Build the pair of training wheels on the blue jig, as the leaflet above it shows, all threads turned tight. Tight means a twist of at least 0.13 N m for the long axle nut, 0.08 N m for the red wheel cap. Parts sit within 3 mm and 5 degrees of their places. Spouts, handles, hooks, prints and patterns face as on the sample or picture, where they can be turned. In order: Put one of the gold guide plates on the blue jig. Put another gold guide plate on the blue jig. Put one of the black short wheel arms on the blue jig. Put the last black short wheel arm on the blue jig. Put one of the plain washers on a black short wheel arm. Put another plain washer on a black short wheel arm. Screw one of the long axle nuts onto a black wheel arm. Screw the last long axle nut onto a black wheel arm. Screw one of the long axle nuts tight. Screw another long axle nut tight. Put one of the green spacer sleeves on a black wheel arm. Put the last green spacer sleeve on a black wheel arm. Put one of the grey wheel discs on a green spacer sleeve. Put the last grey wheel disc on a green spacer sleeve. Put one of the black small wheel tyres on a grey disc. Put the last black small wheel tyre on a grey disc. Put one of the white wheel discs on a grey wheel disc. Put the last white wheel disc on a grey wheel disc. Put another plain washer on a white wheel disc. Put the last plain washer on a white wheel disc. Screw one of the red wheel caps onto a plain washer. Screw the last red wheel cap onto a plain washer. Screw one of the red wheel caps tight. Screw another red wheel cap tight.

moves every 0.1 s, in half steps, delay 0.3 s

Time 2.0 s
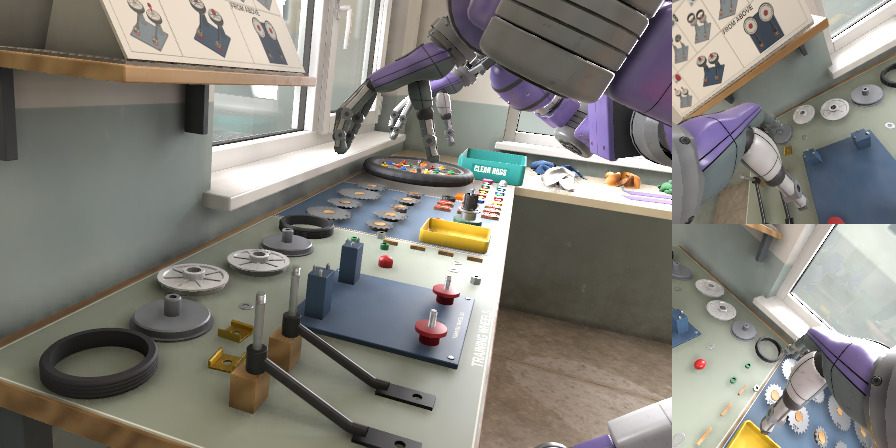C516 R548532529500600500401500515096t515488623i521606624m504606625r487607622e636521539 L519527425500600500599500485096t515512623i521394624m504394625r487393622e538491346

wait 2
R500502500 L500502500
Re502496498 Le500496498
hold
Re506490499 Le500488498
Re508488497 Le502488498
Re508486497 Le502486498
R500504500e508488495 Le502488498
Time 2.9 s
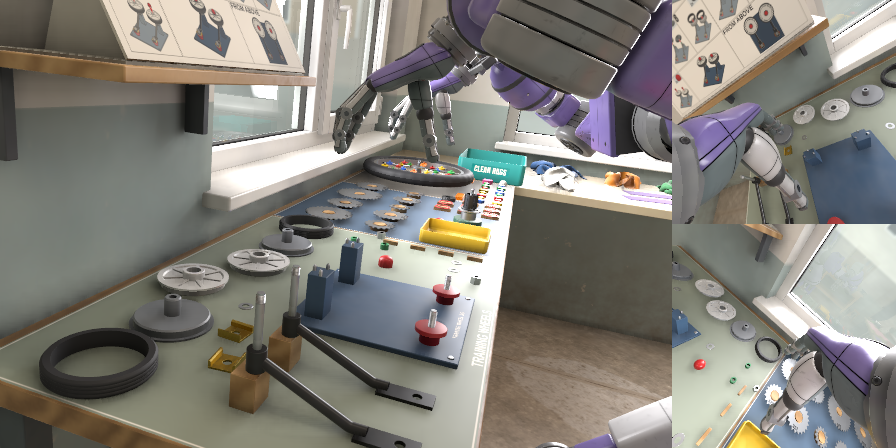C516 R548532529500600500401500515096t515488623i521606624m504606625r487607622e636520539 L519527425500600500599500485096t515512623i521394624m504394625r487393622e538490346

Re508484495 L500502500e502484496
Re510482495 Le502482496
Re510482495 Le502482496
Re508482495 Le502482498
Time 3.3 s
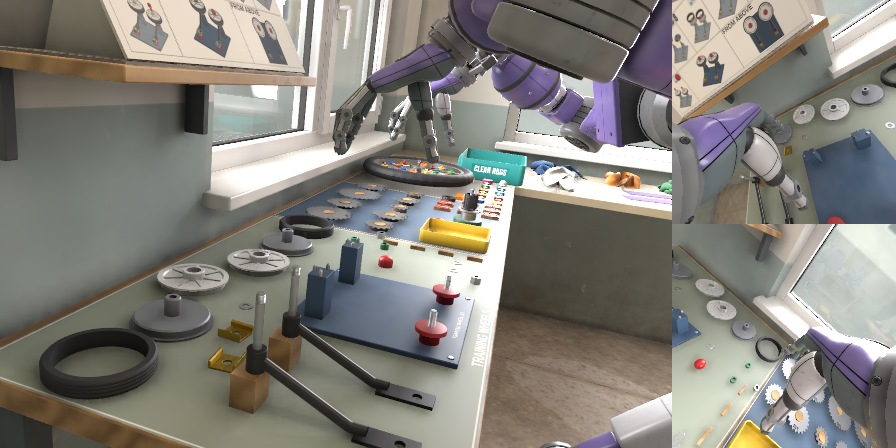C516 R548533529500600500401500515096t515488623i521606624m504606625r487607622e639516538 L519526425500600500599500485096t515512623i521394624m504394625r487393622e539486345

Re508482495 L500502500e502482498
Re508482495 Le502484498
Re508482495 Le504484498
Re508480495 Le504482498
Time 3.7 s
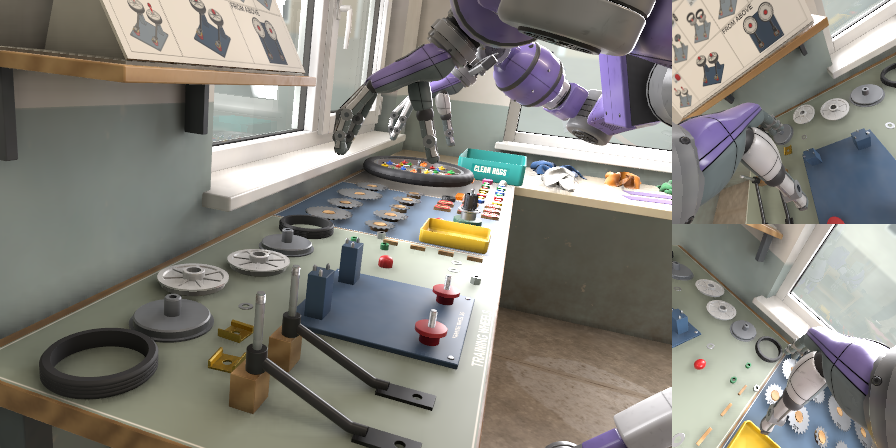C516 R548533529500600500401500515096t515488623i521606624m504606625r487607622e641512537 L519527425500600500599500485096t515512623i521394624m504394625r487393622e540482345

R500502500e508478495 Le504482498
Re508478495 Le504480498
Re506480495 Le504482500
Re506478495 Le506482501
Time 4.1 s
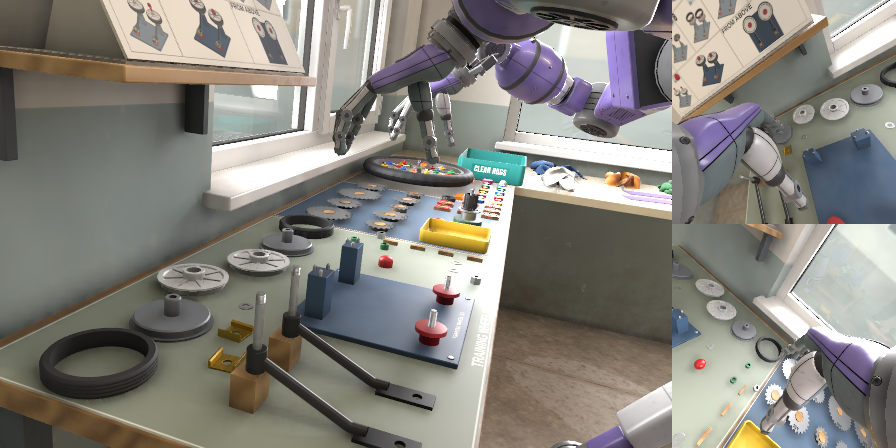C516 R548533529500600500401500515096t515488623i521606624m504606625r487607622e642509536 L519527425500600500599500485096t515512623i521394624m504394625r487393622e540480345

Re506474495 Le506480501
Re506474495 L500500500e508478501
Re506474495 Le508476501
R500498500e506472495 Le510476501
